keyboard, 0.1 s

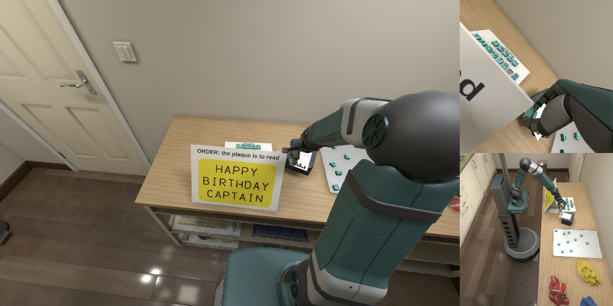R 270 620 473, 7 98 -16, 7 16 99, 9, tips 15 31 124, 15 65 125, 7 44 65. Base. Camera 747, 0 77 64, 100 0 0

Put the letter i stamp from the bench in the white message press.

> a19 f3 w23 k1 j1 x9
